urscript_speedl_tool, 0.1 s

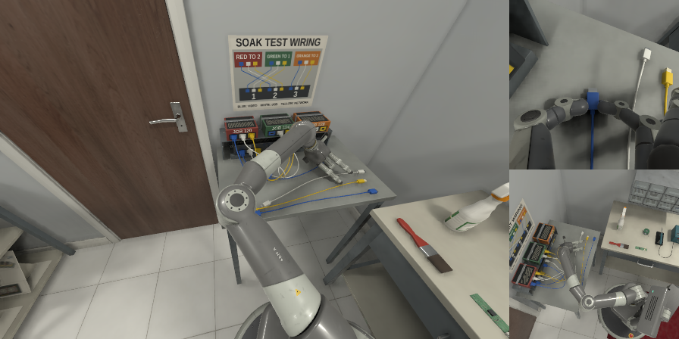R 356 547 648, 60 76 23, 47 -11 -88, 14, tips 0 -21 157, 30 126 155, 0 16 159, -30 124 156. Base. Head 17 41. Camera 558, 1 67 74, 100 -1 0

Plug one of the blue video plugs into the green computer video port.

speedl(in_tool([0.051, 0.035, -0.123, 0.25, 0.05, -0.26]), a=5)
rq_move(255)
set_thumb([0.000, 0.000, 0.000])
set_index([0.000, 0.000, 0.000])
set_middle([0.000, 0.000, 0.000])
set_ring([0.000, 0.000, 0.000])
set_base([0.000, 0.000, 0.00])
set_head([0.00, 0.00])
